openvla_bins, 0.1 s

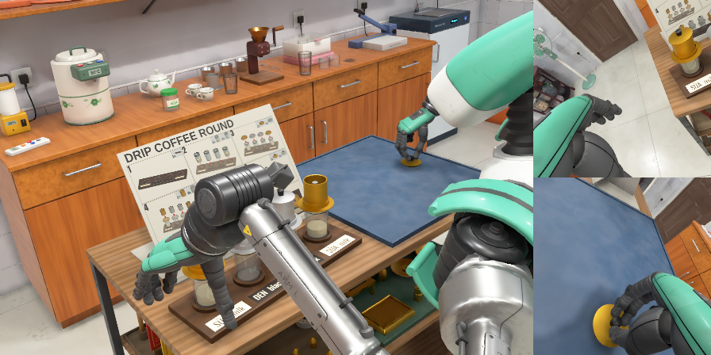R 421 -65 1563, 7 90 44, -99 11 -8, 7, tips 15 35 124, 24 58 125, 6 55 125, -10 40 62, -21 40 56. L -93 163 697, 7 90 44, 79 21 -57, 96, tips 15 12 123, 21 -106 124, 4 -106 125, -13 -107 122, -28 -104 102. Base. Camera 685, -7 -90 -43

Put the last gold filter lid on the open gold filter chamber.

127 121 124 128 128 128 0 128 128 128 128 128 128 128 128 128 128 128 128 128 128 128 128 128 128 128 128 128 255 128 128 128 128 128 128 128 128 128 128 128 128 128 128 128 128 128 128
